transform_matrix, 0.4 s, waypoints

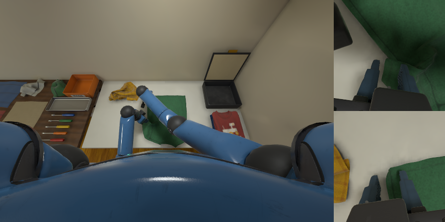R 617 155 41, 47 0 -88, 1 -100 0, 35. L 409 162 46, 22 -22 -95, -69 -72 0, 33. Base. Head 0 63. Camera 93 0 796, 46 0 -89, 0 -100 0
right matrix: 0.884 0.007 0.467 0.617 0.006 -1.000 0.003 0.155 0.467 0.000 -0.884 0.041; gripper: 0.035
left matrix: 0.685 -0.694 0.222 0.409 -0.659 -0.720 -0.218 0.162 0.312 0.003 -0.950 0.046; gripper: 0.033
base: 0.000 0.000 0.000
head: 0.003 1.098

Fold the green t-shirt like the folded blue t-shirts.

right matrix: 0.884 0.007 0.467 0.617 0.006 -1.000 0.003 0.155 0.467 0.000 -0.884 0.024
left matrix: 0.685 -0.694 0.222 0.409 -0.659 -0.720 -0.218 0.160 0.311 0.003 -0.950 0.025
